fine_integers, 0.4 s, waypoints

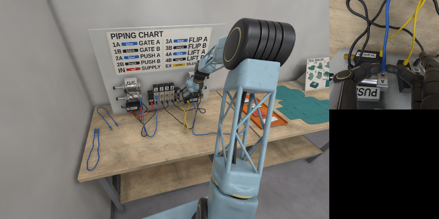R 799 -238 160, 38 1 -92, -2 100 0, 6, tips 0 -16 159, 30 95 176, 0 13 161, -30 94 177. Base. Head -16 40. Camera 22 180 749, 74 -21 -64, -28 -96 0
79919,-23843,16005,-294,27465,30,573,0,-1624,15915,3034,9451,17631,0,1279,16145,-3034,9440,17666,0,0,0,-2811,6980

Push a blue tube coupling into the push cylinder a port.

80408,-23986,16088,-369,27475,56,0,0,229,14675,3034,9488,17667,0,-1541,14069,-3034,9380,17619,3,-1,0,-2815,6983
